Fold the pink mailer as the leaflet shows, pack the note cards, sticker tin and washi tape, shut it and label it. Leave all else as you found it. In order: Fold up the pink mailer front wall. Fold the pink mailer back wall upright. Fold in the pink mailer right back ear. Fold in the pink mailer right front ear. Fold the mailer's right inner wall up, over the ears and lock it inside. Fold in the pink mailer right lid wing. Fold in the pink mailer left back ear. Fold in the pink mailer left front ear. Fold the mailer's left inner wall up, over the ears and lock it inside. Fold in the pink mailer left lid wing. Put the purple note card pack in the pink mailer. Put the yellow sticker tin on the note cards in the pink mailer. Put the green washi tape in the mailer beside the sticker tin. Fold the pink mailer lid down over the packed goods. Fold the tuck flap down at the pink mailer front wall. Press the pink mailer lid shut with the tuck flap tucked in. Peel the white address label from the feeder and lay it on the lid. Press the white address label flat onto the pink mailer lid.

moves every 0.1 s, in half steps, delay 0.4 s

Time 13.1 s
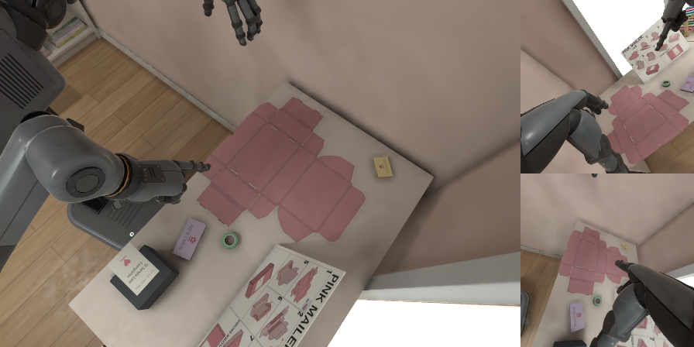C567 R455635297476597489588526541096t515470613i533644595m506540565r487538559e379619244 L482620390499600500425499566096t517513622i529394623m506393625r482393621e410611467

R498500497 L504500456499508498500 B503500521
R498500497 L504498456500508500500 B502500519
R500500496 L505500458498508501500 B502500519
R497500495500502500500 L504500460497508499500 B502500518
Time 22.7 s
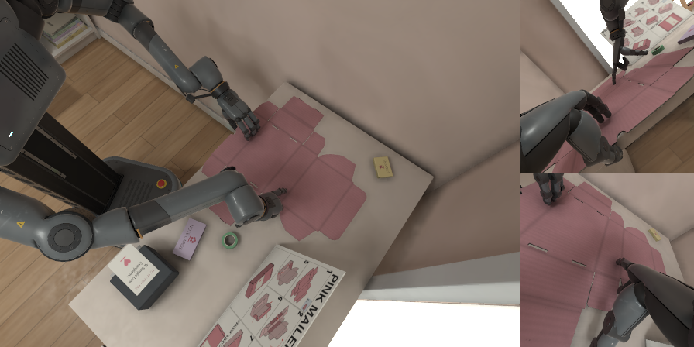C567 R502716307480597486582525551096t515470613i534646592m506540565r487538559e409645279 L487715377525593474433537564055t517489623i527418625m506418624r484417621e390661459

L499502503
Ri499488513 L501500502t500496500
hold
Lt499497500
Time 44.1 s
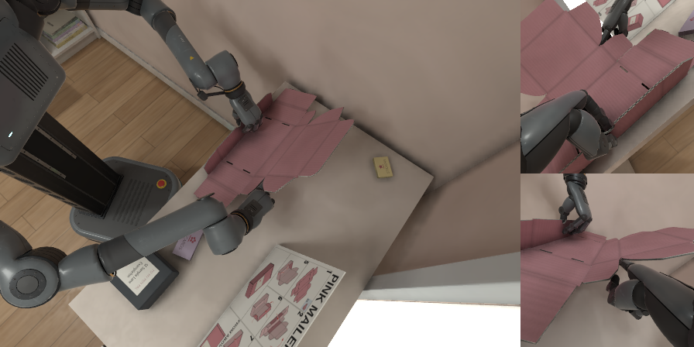C567 R502706310515598517565478572000t531582588i533644595m506540565r487538559e397646260 L490709375496600502428496569000t517471623i523457622m506458621r487452621e412651455

Ri501505494
R510508497506498494500i501505494
R524522493517498485500i501505494
R534524487523498480500i501505494 L502502499502500503500
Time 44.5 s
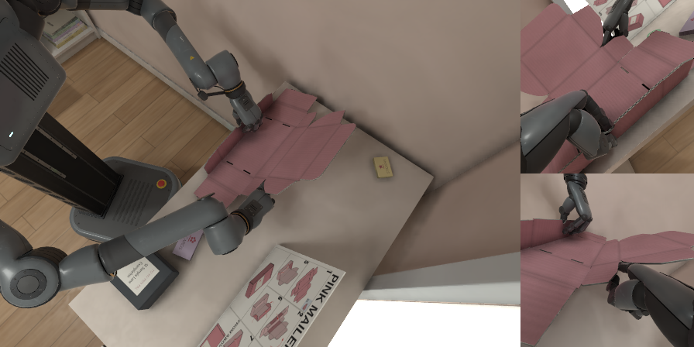C567 R502706310515598517565478572000t531582588i533640600m506540565r487538559e397646260 L490709375496600502428496569000t517471623i523457622m506458621r487452621e412651455

R540518481522498478500i501504494 L502504496506500506500
R538498482518500483500i501504493 L504506495511502510500
R532476483512502488500i501504493 L508508493515502517500
R531462482508504493500 L509510492518500519500
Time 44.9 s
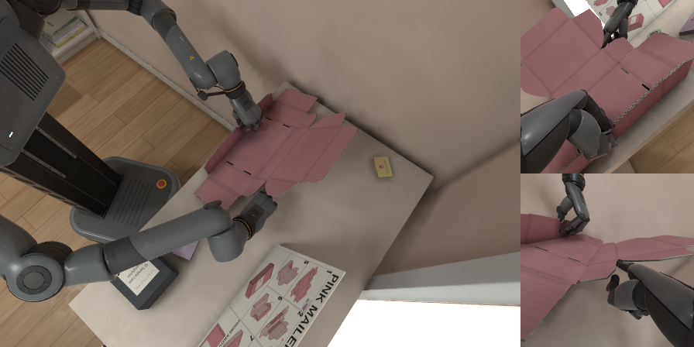C567 R507710309523593527562464570000t531582588i534645594m506540565r487538559e398651265 L490709375495600502428495569000t517471623i523457622m506458621r487452621e413651455

R530460480504504495500i501504493 L509510492519500521500
R524468486 L506510494514500515500
R510486494i501504493 L502508496
Ri501504493 L499506498503500501500t503472490i499514492m500505497
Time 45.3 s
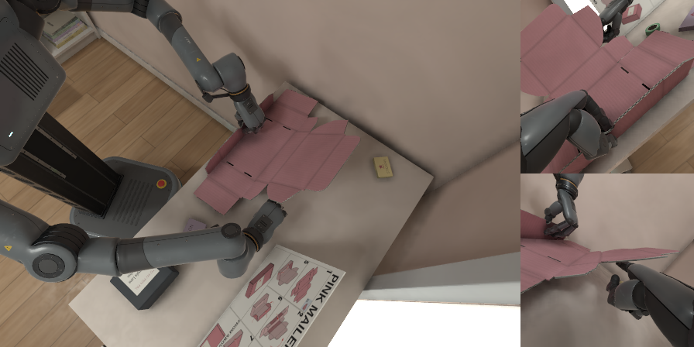C567 R514706305532587536558451565000t531582588i534647591m506540565r487538559e403650271 L492709374484598512429480568000t517471623i523457622m506458621r487452621e420650449

hold
hold
R492490507498498501500i500501498 L499508498
R479470519496496505500i500499500
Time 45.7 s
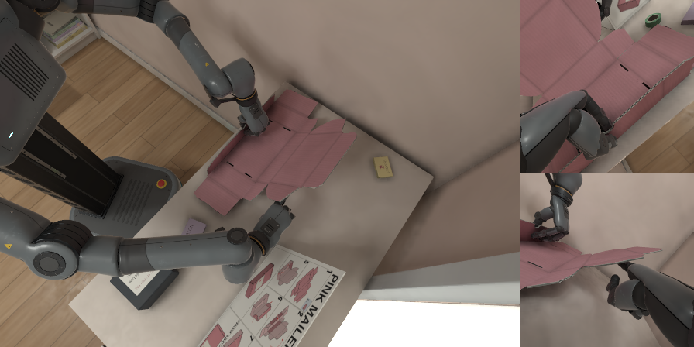C567 R517701304534587536558450564000t531582588i534649588m506540565r487538559e404647272 L492709374478596519431471566000t517471623i523457622m506458621r487452621e423649445

R465460527494494506500i500499502e469496444
R458462532492492507500i500499501
R456470533491492508500 L500510500
R455476534489490509500i500498502
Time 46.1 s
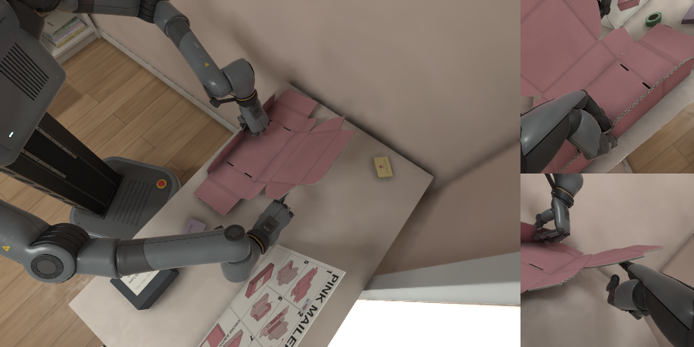C567 R515698305532588535558452566000t531582588i534648589m506540565r487538559e402648268 L492709374478596519431471566000t517471623i523457622m506458622r487452621e424649445

R451484536487490510500i499493508
R450490534485492511500i499489512
R450502534484494512500i499490511
R451516531483496515500i499493507e497480483
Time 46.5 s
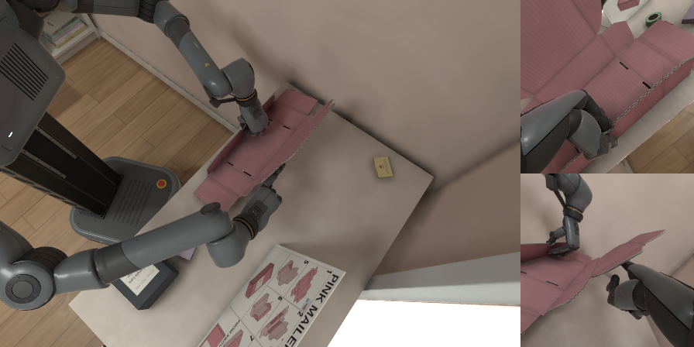C567 R505691312525592531557461572000t531582588i534647591m506540565r487538559e396645257 L492709374478596519431471566000t517471623i523457622m506458621r487452621e424649445

R458534527483498515500i500498503
R471548517482502513500i500502499
R483542510486502508500i501506495
R493520504493498504500i501510488
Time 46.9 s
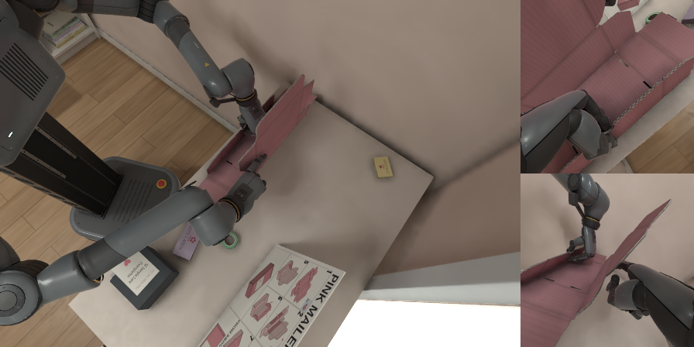C567 R493691319515597520557475578000t531582588i533637602m506540565r487538559e394641252 L492709374478596519431471566000t517471623i523457622m506458621r487452621e424650445

Ri501507491
R501500502i501505494
Ri501504493
R498510501495500503500i501504493
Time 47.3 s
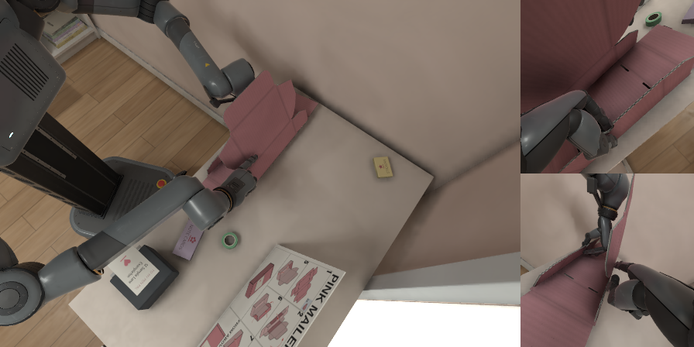C567 R489698321509599511560486579000t531582588i533642597m506540565r487538559e395641253 L492709374478596519431471566000t517471623i523457622m506458622r487452621e424650445

R496524500491502508500i500501497
R490528503487504510500i499494507 L497508502496502498500
R488526507484506512500i499491512 L495508503491502493500
R485522511484508512500i499494508 L491506505488500488500
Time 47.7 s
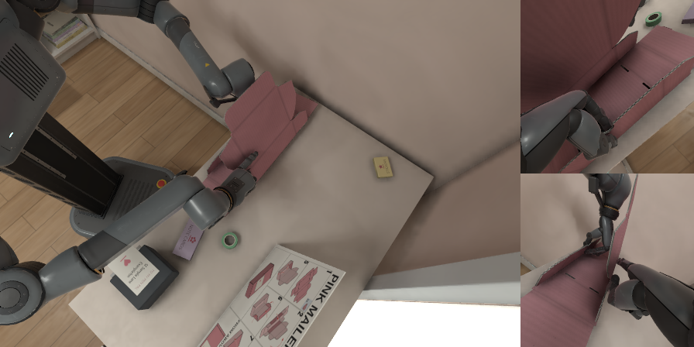C567 R488699321507599510560488579000t531582588i534648589m506540565r487538559e395641253 L492709374478596519431471566000t517471623i523457622m506458622r487452621e424650445

R483518510485508511500i499496507 L492506507487500487500
R485516506489506509500i499495506 L493506504489502490500
Ri499495506
R497510502i499492509
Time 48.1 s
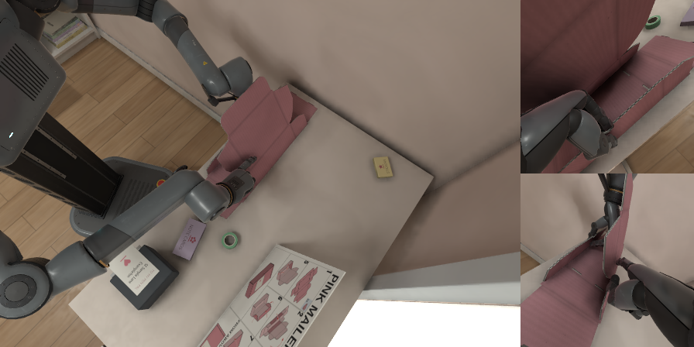C567 R486704322500600500564500576000t531582588i533644595m506540565r487538559e398641256 L492709374483598514430478567000t517471623i523457622m506458622r487452621e421650449

R497510499495498503500i499492510 L500508500500500500500
R497510499i499491510
hold
Ri500496504
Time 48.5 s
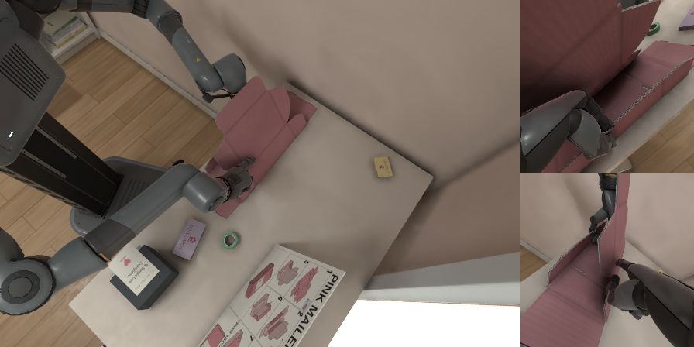C567 R484705323497600497567504574000t531582588i533644595m506540565r487538559e398641256 L491709374488599509429485569000t517471623i523457622m506458622r487452621e418650451

Ri500499500
Ri500502497
hold
Ri500498502
